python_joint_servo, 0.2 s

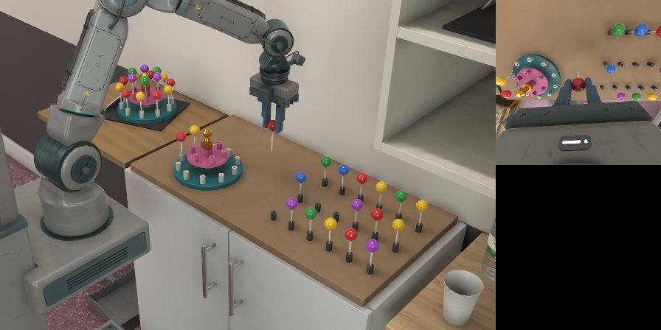R joints -1 22 -33 99 14 63 -42, 506 -200 201, 1 1 -100, 11 -99 -1, 26. Torso joints 459. Base. Camera -565 -1136 976, 61 58 -53, 69 -72 1
arm.servo_j([-0.024, 0.385, -0.578, 1.724, 0.246, 1.097, -0.741])
arm.gripper.move(0.026)
torso.move(0.459)
base.move(0.000, 0.000, 0.000)

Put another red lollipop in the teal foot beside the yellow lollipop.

arm.servo_j([-0.131, 0.331, -0.549, 1.793, 0.217, 1.076, -0.634])
arm.gripper.move(0.021)
